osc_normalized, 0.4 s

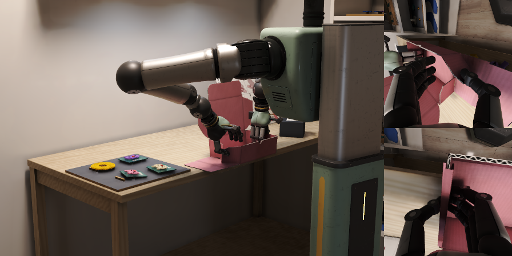R 522 -210 31, 8 -8 -99, -38 92 -11, 4, tips 0 -14 142, 23 12 143, 0 7 146, -23 3 147. L 420 30 79, 14 -70 -71, -13 69 -71, 50, tips 0 35 145, 23 -33 147, 0 -33 147, -23 -33 147. Base. Camera -1130 1235 563, 81 -54 -21, -55 -83 -1

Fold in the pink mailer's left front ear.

[0.000, 0.000, 0.000, 0.000, 0.000, 0.000, 1.00, 0.000, 0.000, 0.000, 0.000, 0.000, 0.000, 0.000, 0.000, 0.000, 0.000, 0.000, 0.000, 0.150, -0.365, 0.005, 0.000, 0.000, 0.000, 0.21, 0.000, -0.001, 0.010, 0.000, 0.000, 0.000, 0.000, 0.000, 0.000, 0.000, 0.000, 0.000, 0.000, 0.000, 0.000]
